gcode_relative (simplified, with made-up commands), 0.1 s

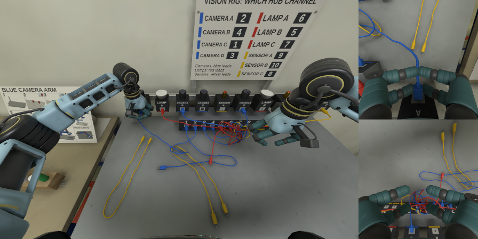R 347 -287 235, 0 -1 -100, 0 100 -1, 25, tips 19 -21 109, 19 21 109, -19 21 109, -19 -21 109. L 532 184 159, 4 0 -100, 0 100 0, 0, tips 19 6 107, 19 -6 106, -19 -13 108, -19 12 108. Base. Head 0 47. Camera 125 -1 574, 69 0 -73, 0 -100 0

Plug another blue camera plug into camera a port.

T1 G91 G1 X0.5 Y0.1 Z-0.1 A0.0 B0.0 C0.0 S25.7
T2 G91 G1 X0.6 Y0.1 Z-0.3 A0.0 B0.0 C0.0 S0.5
